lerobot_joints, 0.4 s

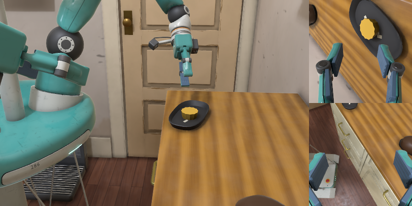R joints 7 18 91 37 78 66, 480 -139 286, 2 83 -55, 99 5 11, 96. L joints 54 11 120 45 55 -46, 377 379 102, 50 -56 -66, -44 49 -75, 54. Torso joints 537. Camera 864 -416 448, -55 72 -42, 80 60 -1
{"right_j1.pos": 7.3, "right_j2.pos": 17.7, "right_j3.pos": 90.6, "right_j4.pos": 37.2, "right_j5.pos": 78.3, "right_j6.pos": 66.4, "right_grip.pos": 100, "left_j1.pos": 53.6, "left_j2.pos": 10.8, "left_j3.pos": 119.7, "left_j4.pos": 45.0, "left_j5.pos": 55.0, "left_j6.pos": -46.0, "left_grip.pos": 56, "t1.pos": 537.4}

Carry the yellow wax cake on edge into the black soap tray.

{"right_j1.pos": 7.2, "right_j2.pos": 17.7, "right_j3.pos": 90.6, "right_j4.pos": 37.2, "right_j5.pos": 78.2, "right_j6.pos": 66.5, "right_grip.pos": 100, "left_j1.pos": 52.4, "left_j2.pos": 3.9, "left_j3.pos": 116.6, "left_j4.pos": 34.9, "left_j5.pos": 57.8, "left_j6.pos": -34.0, "left_grip.pos": 100, "t1.pos": 537.4}
